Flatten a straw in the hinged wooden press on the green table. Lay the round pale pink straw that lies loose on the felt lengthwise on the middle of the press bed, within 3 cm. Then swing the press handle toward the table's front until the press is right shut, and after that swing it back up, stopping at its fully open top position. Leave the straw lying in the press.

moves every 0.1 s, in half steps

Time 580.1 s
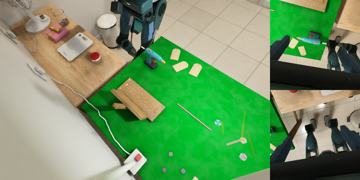C564 R429589430501600500430500571110e378545482 L492590354500600500430500571110e560527385

hold
L501500497500498500500
L506500487499494503500
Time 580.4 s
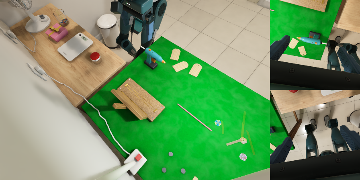C564 R429589430501600500430500571110e378545482 L493590354500600500429500571110e560527385

L518498471498486504500
L530498452495474507500e523516508
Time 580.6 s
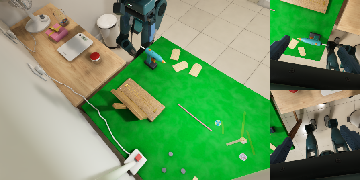C564 R429589430501600500430500571110e378545482 L494590351499600500426499568110e561528386

L545498435494464510500e528522509
L561502421495456512500e534532510
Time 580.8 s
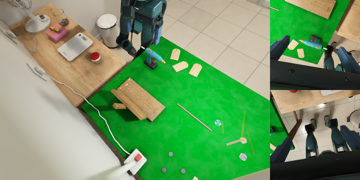C564 R429589430501600500430500571110e378545482 L498590344495600497418498558110e564531386

L576512412496448514500e536544509
L589524407496442514500e535554508
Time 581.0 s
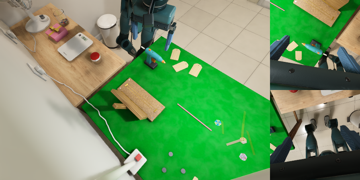C564 R429589430501600500430500571110e378545482 L506591335491599495409494542110e568535387

L598540409499438514500e528558505
L604556417503436512500e522564501
